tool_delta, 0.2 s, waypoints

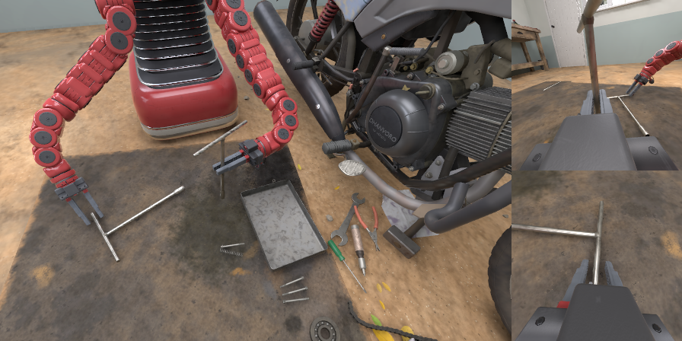R -518 768 415, 45 75 -48, -74 0 -68, 32. L -87 564 476, -81 1 -59, -59 0 81, 10. Camera 794, 3 77 64, 100 -4 0

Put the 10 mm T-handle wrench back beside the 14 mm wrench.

R497500504500500500500 L500500500500500500490
